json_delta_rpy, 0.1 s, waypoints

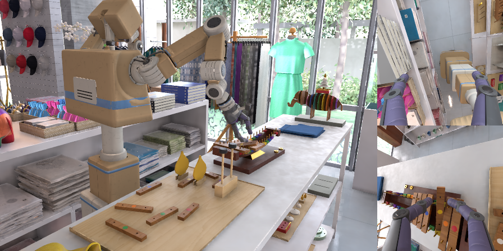R 250 -582 156, 50 -30 -81, -87 -19 -46, 30, tips 0 -24 146, 0 23 147. L 332 240 255, 0 0 -100, 0 -100 0, 126, tips 0 75 146, 0 -74 147. Base. Camera -756 -1220 498, 70 67 -25, 69 -72 1

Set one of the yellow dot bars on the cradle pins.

{"right": {"position": {"x": 1.5, "y": -1.1, "z": -2.8}, "thumb": {"thumb_x": 0.0, "thumb_y": -0.7, "thumb_z": 0.0}, "index": {"index_x": 0.0, "index_y": 0.5, "index_z": 0.0}}, "left": {"position": {"x": -0.3, "y": 0.0, "z": 0.0}, "rotation": {"roll": -0.1, "pitch": -0.1, "yaw": 0.0}}, "base": {"forward": 0.6, "left": 0.0, "turn_left": 0.0}}
